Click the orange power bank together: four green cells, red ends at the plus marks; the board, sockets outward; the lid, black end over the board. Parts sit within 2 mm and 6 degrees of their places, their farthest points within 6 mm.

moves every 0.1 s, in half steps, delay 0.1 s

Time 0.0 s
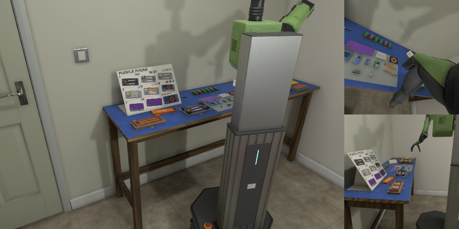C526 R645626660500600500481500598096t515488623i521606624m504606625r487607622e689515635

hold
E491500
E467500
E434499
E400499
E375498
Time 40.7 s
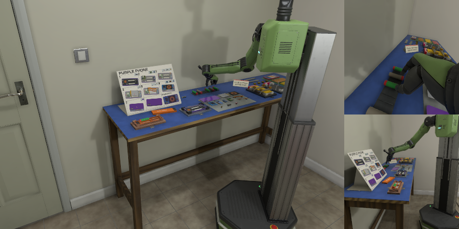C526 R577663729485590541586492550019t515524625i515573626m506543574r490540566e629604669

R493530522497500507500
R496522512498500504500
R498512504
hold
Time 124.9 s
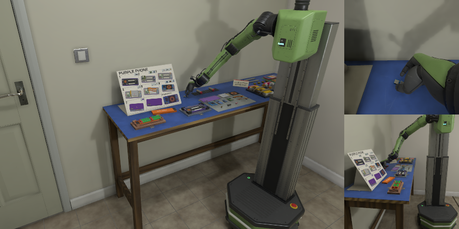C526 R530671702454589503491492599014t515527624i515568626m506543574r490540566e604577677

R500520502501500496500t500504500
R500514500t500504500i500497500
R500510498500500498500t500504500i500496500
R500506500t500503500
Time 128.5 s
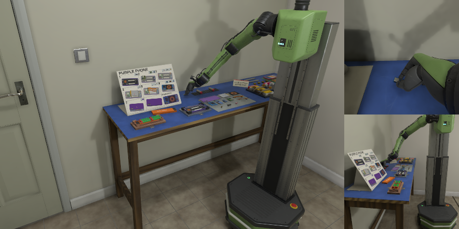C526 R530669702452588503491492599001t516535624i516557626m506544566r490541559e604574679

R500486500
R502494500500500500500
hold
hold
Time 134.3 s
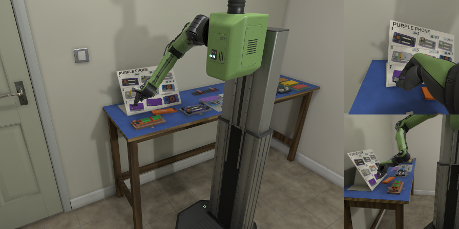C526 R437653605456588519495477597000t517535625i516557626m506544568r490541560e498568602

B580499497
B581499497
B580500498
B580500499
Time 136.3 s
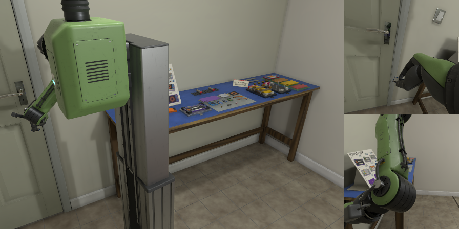C526 R325653527457588520498476597000t517535625i516557626m506544568r490541560e389568524

B539500498
B535500499
B531500499
B527500499
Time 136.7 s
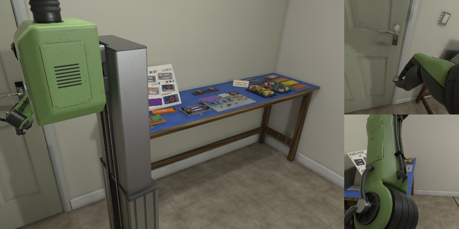C526 R312653518457588521499476597000t517535625i516557626m506544568r490541560e377568515

B522500499
B518500499
B514500500
B510500500
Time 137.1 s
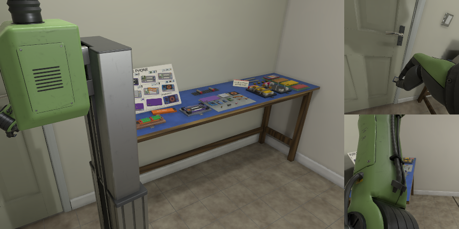C526 R304653513457588521499476597000t517535625i516557626m506544568r490541560e369568510

B505500500
hold
hold
B500500500
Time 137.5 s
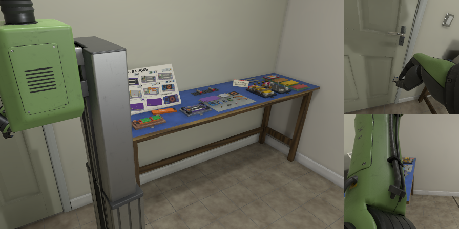C526 R302653511457588521499476597000t517535625i516557626m506544568r490541560e367568508

B500500495
B500500487
B500500477
R502500502 B500500467
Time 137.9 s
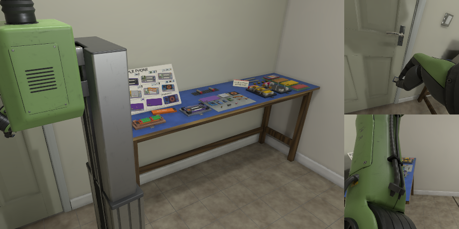C526 R304653513457588521500476597000t517535625i516557626m506544568r490541560e368568509

R504500502 B500500458
B500500449
B500500442
R502500500 B500500435
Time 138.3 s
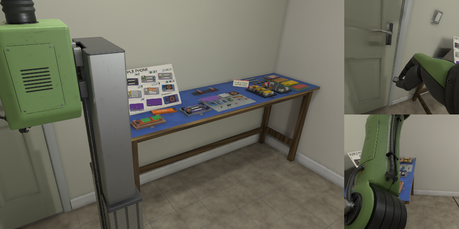C526 R317653526460588526511477597000t517535625i516557626m506544568r490541560e380568515

B500500428
B500500423
B500500420
B500500417
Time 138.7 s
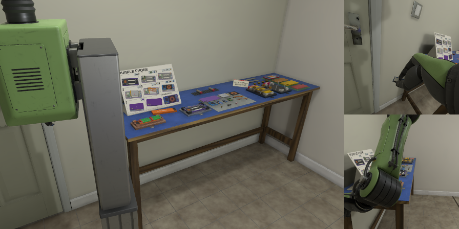C526 R347653548467588534533477591000t517535625i516557626m506544568r490541560e409568523

R500498500 B500500414
B500500413
B500500414
R502500499 B500500415
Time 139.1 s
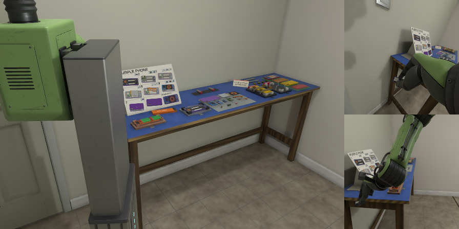C526 R383653563476588541554477581000t517535625i516557626m506544568r490541560e437568523

B500500418
B500500422
B500500427
R497498500 B500500432
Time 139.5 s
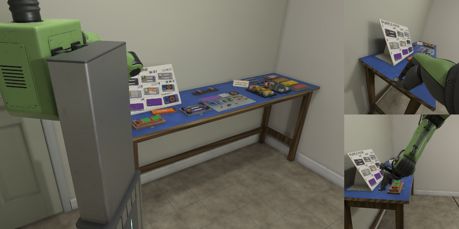C526 R420653568486588546571477566000t517535625i516557626m506544568r490541560e463568517

B500500440
B500500448
B500500455
B500500464
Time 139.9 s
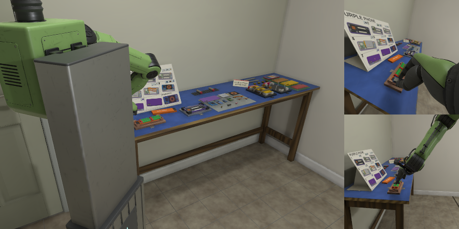C526 R444653567493588547580477555000t517535625i516557626m506544568r490541560e476568512

R497500500 B500500474
B500500484
R496500499
hold
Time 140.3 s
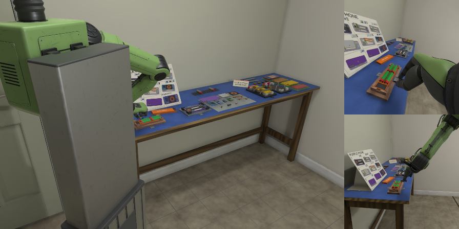C526 R457653565497588548585477548000t517535625i516557626m506544568r490541560e485568507

hold
hold
hold
R491512520499500504500
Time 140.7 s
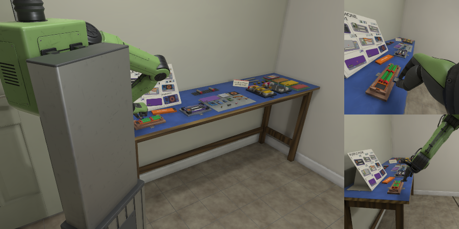C526 R456653565498588548585477548000t517535625i516557626m506544568r490541560e485568507

R480524544498500506500
R471534560496500509500
R471538560495498511500
R476540549495498511500
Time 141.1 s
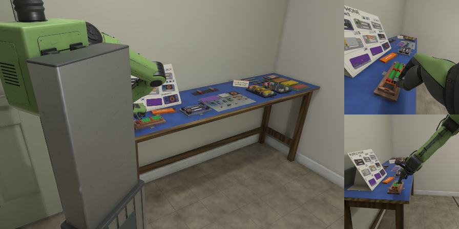C526 R452659574493589546586482548000t517535625i516557626m506544568r490541560e481575506

R483536532496498509500t501506498i500495498
R492530516495500507500t501507498i501493498m500500499r500501499
R495522507497500505500t501508498m500500498
R499512502t500505499i500495499
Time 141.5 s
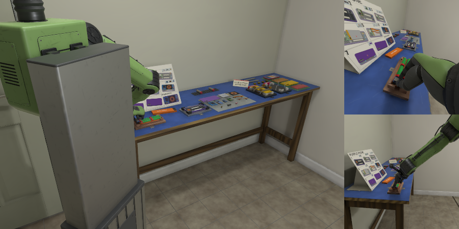C526 R449666580488590543586488549000t517536624i516557626m506544568r490542560e475583505

Rt500504499m500500499
Rm500500501
Rr500499501
hold
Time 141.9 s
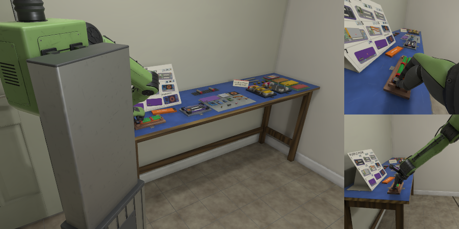C526 R449667580487590542586489549000t517536624i516557626m506544567r490542559e474584504

hold
R501502503498496499500
R502502504498494499500t500505498i501494498
R503504502498494499500
R502506501r500501499
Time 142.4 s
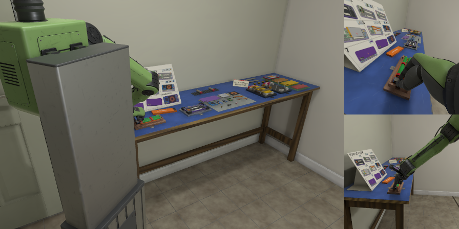C526 R449667580486590541585489552000t517536624i516557626m506544567r490541560e475584504

R500508500499500502500
R498506499t500506499
Rt498503499
R500504500t498502500i500498499
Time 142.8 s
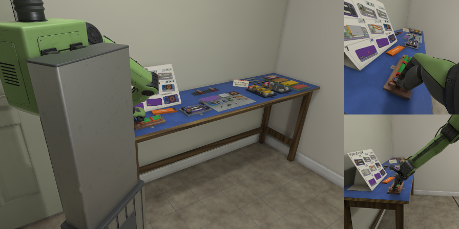C526 R449669580485590541585490552000t517539623i517553625m506544567r490542559e474584504

Rt498499500i500501500m500500501r500499502
Rt498494501i499506501m500500502r500499504
Rt498491501i498510501m500501504r500499505
Rt498490501i498511501r500499505
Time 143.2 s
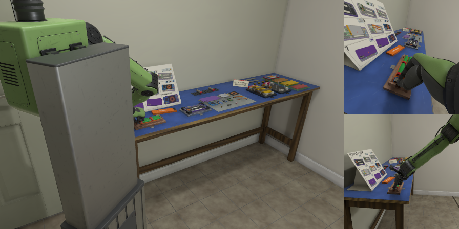C526 R449669580485590541585490552000t516538623i516554624m506544569r490541562e474585504

Ri499512501m500500502
Rt500498500i499506500m500500502
Ri500502500
R498498499
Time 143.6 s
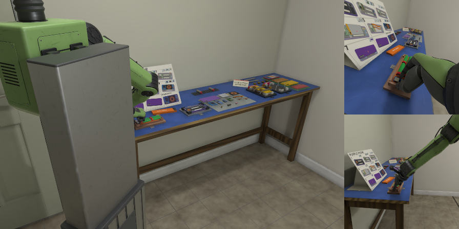C526 R449669580485590540585490552009t515530624i515564625m507545572r490540566e474585504

R498496499m500499501
R497492498t500504500i500498500m500499502
R498490496501500498500i500496500m500499501
R498490496t500504500
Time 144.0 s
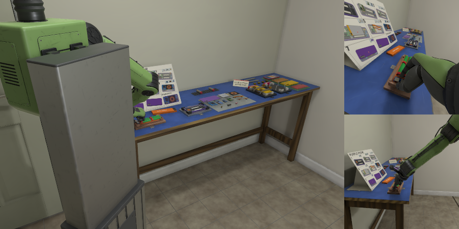C526 R448668580485590541585490552007t515532624i515563625m507544574r490540566e474584504

R497492498t499504500i500496500
Rt500503500i501496500
Rt500504500i501496500
Rt500504500i500496500
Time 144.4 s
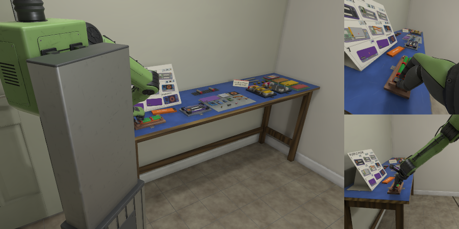C526 R448667580486590541585489552000t515537624i516558625m507544574r490540566e475583504

Rt500504500i500496500
Rt500504500i500496500
Rt500504500i501496500
Rt500501500i500498500
